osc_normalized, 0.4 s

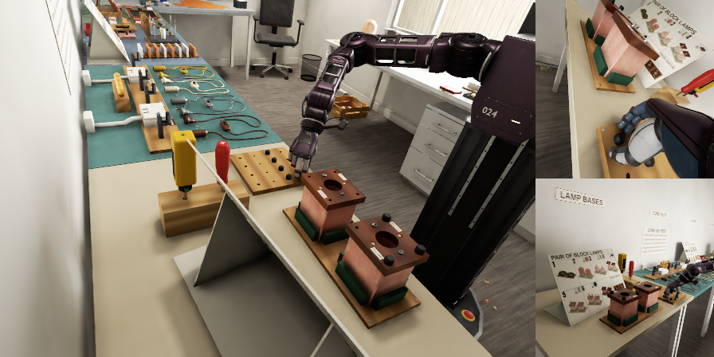R 487 -283 27, 0 0 -100, 86 50 0, 29, tips 13 18 105, 20 60 106, 5 60 105, -8 34 55, -17 33 50. Base. Camera 1048 235 519, -53 -63 -57, -81 58 10

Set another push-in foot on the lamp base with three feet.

[-0.003, 0.000, 0.001, 0.000, 0.000, 0.000, 0.58, -0.006, 0.038, 0.000, -0.001, -0.041, -0.001, 0.000, -0.038, 0.000, 0.000, 0.000, 0.000, 0.000, 0.000, 0.000, 0.000, 0.000, 0.000]
